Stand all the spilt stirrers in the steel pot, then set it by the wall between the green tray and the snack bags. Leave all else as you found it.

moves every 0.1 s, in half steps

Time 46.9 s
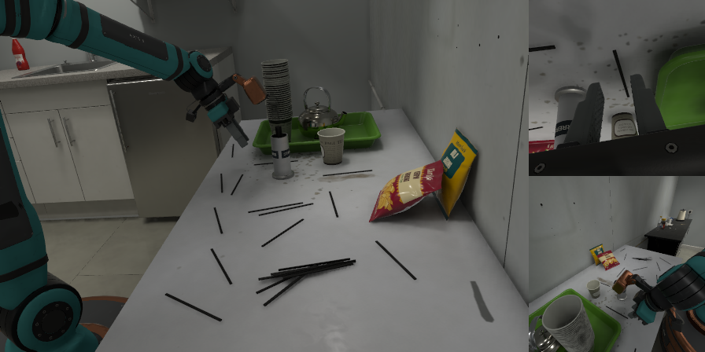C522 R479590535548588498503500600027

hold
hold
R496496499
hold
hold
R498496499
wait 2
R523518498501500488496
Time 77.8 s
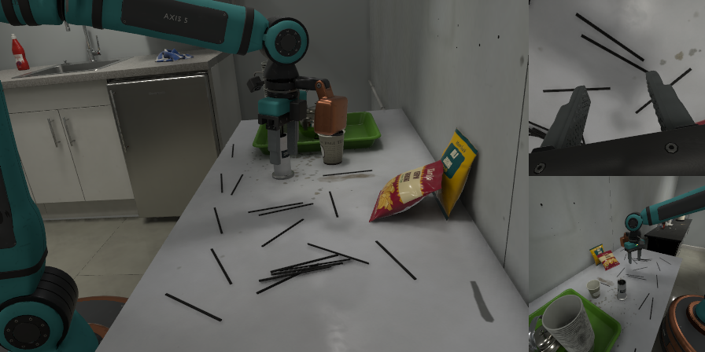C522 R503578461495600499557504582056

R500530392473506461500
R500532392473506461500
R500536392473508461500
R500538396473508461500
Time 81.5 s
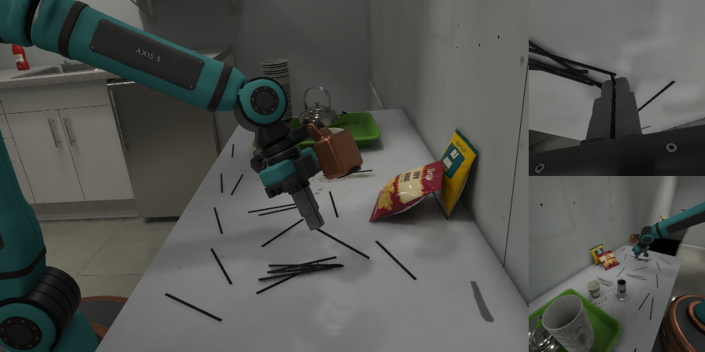C522 R515594420532591472560503580001

R503460499515496524500
R499446512515496524500
R494434527515496524500
R486422553518498524500
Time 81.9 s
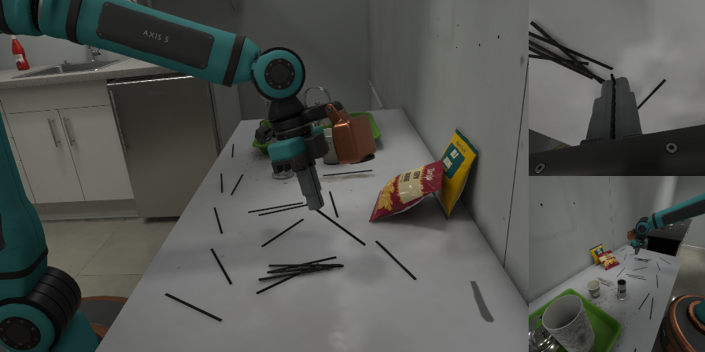C522 R515586422520596481558505581001

R476416578516496523500
R470416598515496524500
R469422607515496524500
R471430608517498526500
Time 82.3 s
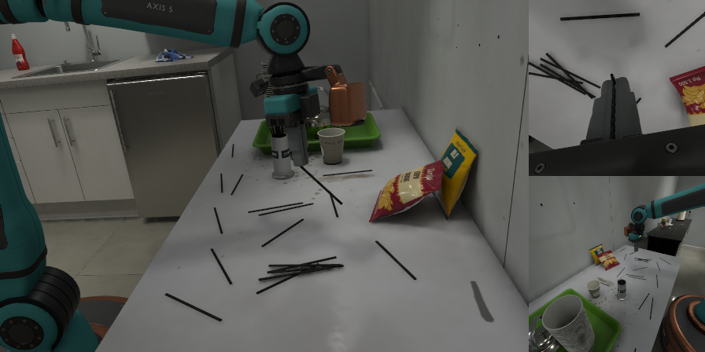C522 R510570440504600492555505583001

R471436608517498526500
R470442610517496526500
R470446613517496526500
R470450613517496526500
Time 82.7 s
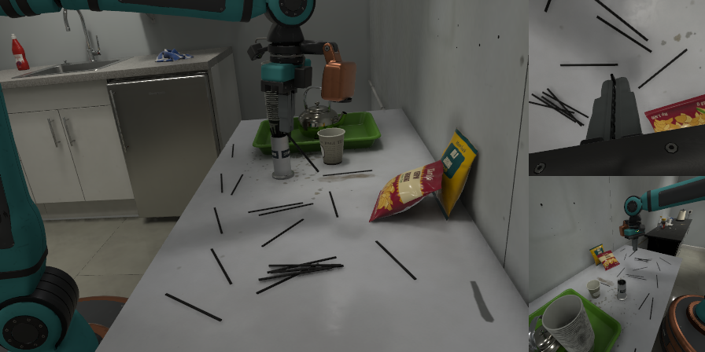C522 R506561458490600500553505585001

R471452611517498526500
R473456612517498526500
R473460612517498526500
R475464613517496526500
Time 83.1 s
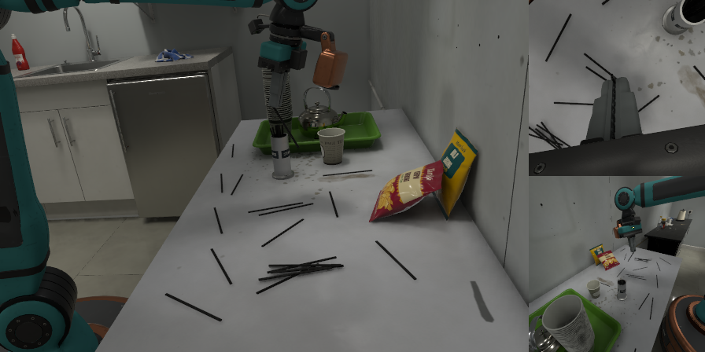C522 R501552481473596510550505587001

R476468611517496526500
R483476601518498524500
R488484583518498524500
R493492550512500518500
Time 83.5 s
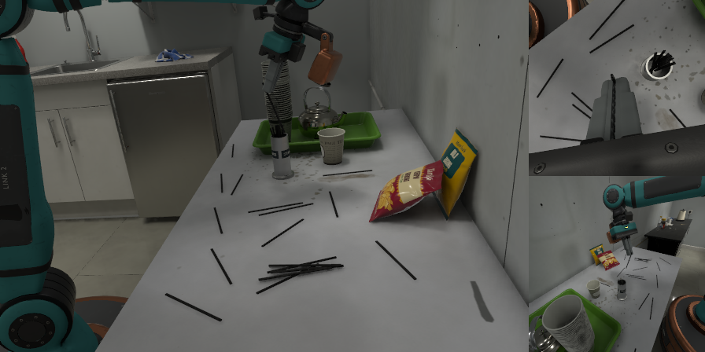C522 R498548497460590518547503588001

R496496524
hold
hold
hold
R505506521508498513500
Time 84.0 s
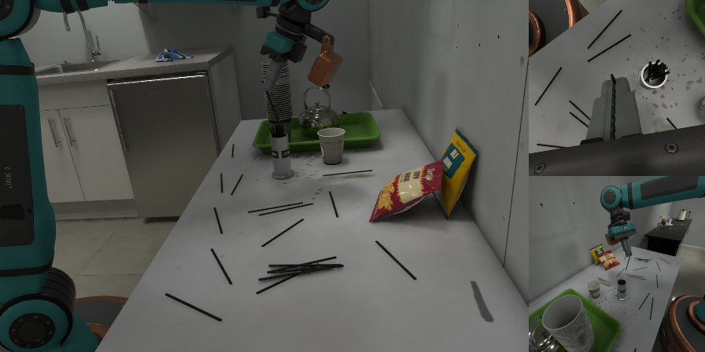C522 R498548500457588520547503588001

R514512543518496527500
R525516553523494537500
R525512546524494536500
R514512529517496526500
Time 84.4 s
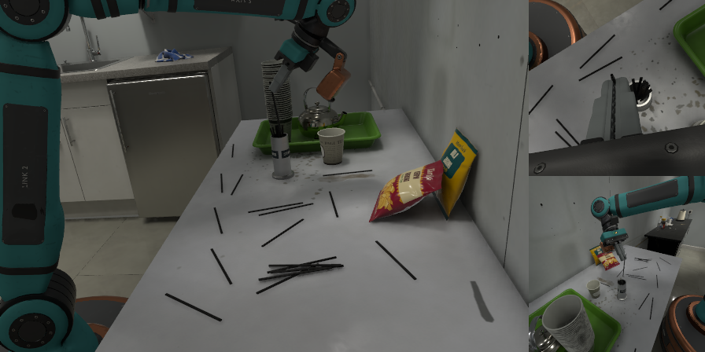C522 R502551508441575529544501590001

R503520517
R497536508
R496552502
R497568501
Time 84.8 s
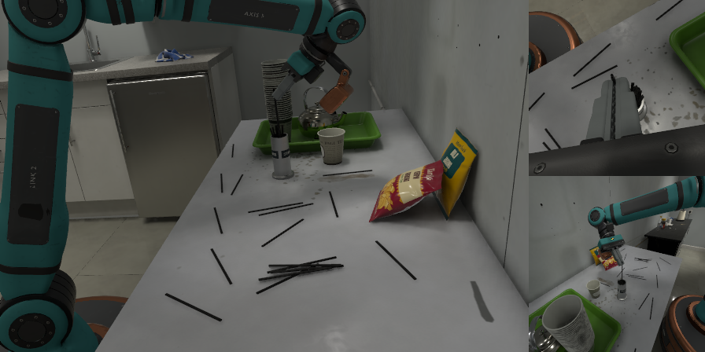C522 R502557510436571531543500590001

R498574499
R498568499
R498554499501500498519
R498532499
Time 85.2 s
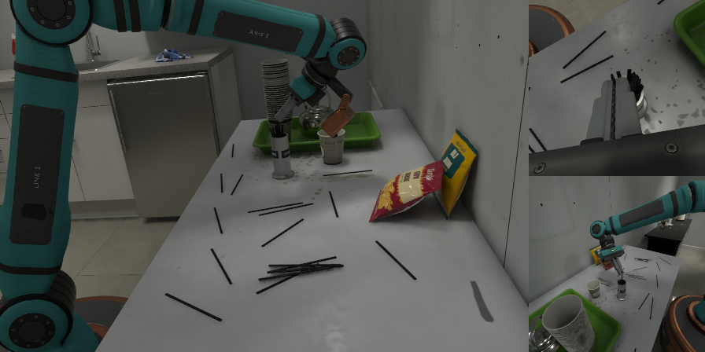C522 R502569510436570531544500590001

hold
hold
hold
hold
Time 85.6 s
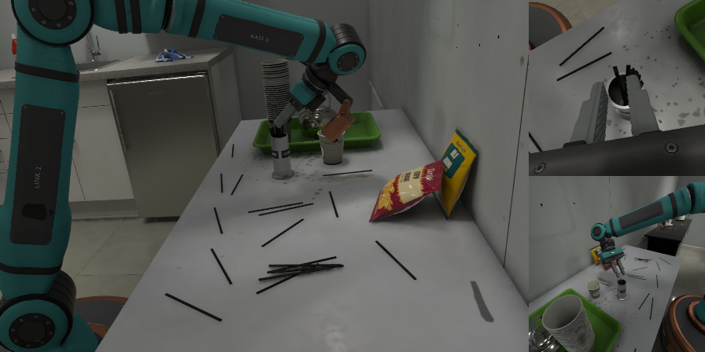C522 R502572510436571531543499590020

R494488477499492487536
R489482452500484476500
R481482417501480467500
R478492396502478465500
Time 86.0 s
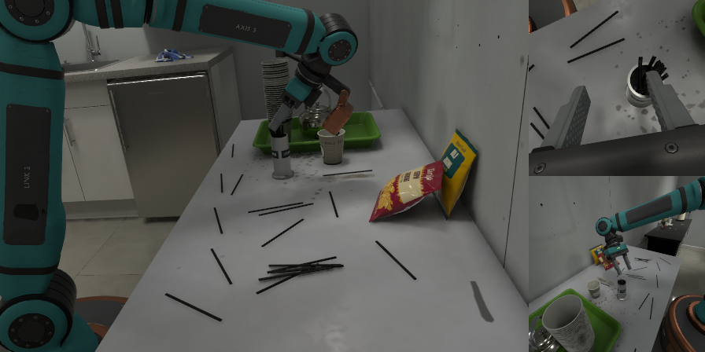C522 R501570501445579526535494594056

R478502382502478465500
R476508381500476464500
R476510381500476464500
R475512382500476464500
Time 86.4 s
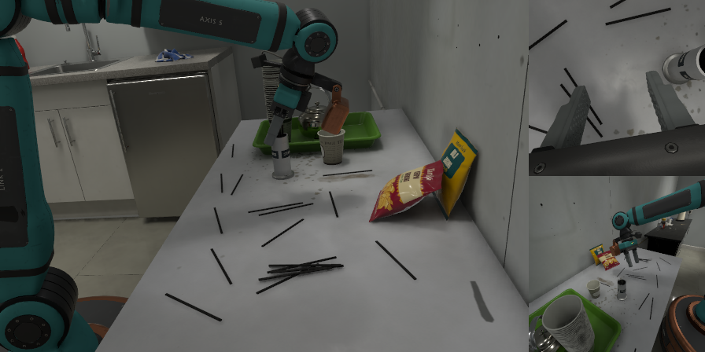C522 R497571479460589520519486597056

R476512381500478464500
R476514381500478464500
R476516381500478464500
R474516381500476464500
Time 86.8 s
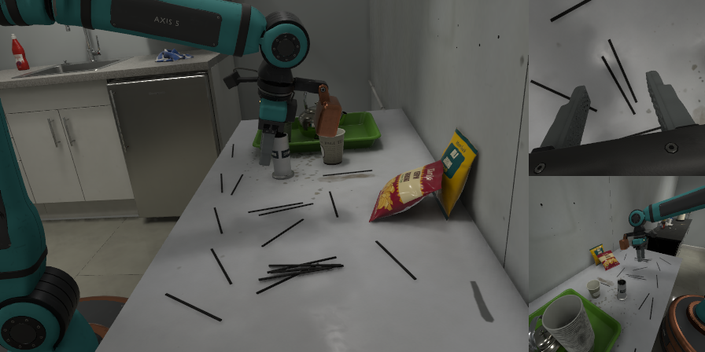C522 R493574458478596517501483599056

R474518381500476464500
R475518382500478464500
R476520381500478464500
R476520381500478464500
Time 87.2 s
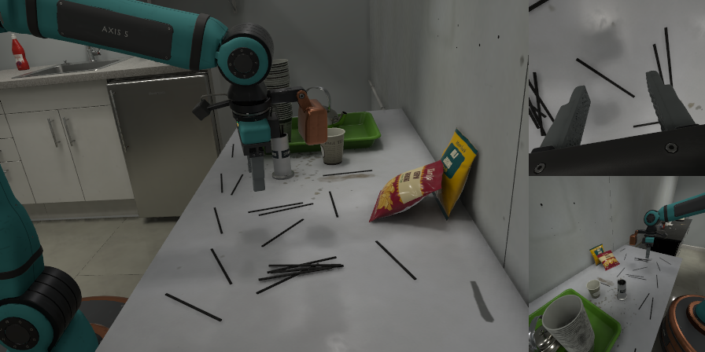C522 R489578437497599516484483597056

R475520382500476464500
R475522382500478464500
R475524382500478464500
R475526382500478464500
